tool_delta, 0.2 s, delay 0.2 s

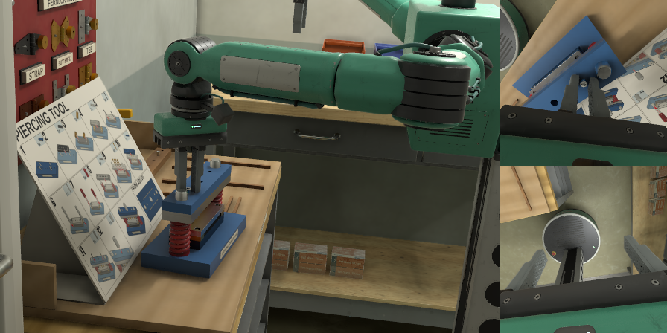R 139 226 1872, 0 100 0, 16 0 99, 110. L -76 411 1149, 1 100 0, -90 0 -44, 14. Base. Camera 566, 2 31 95, 100 -6 0

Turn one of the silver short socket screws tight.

R500500500500500500500 L500500499501500406500 B500500500
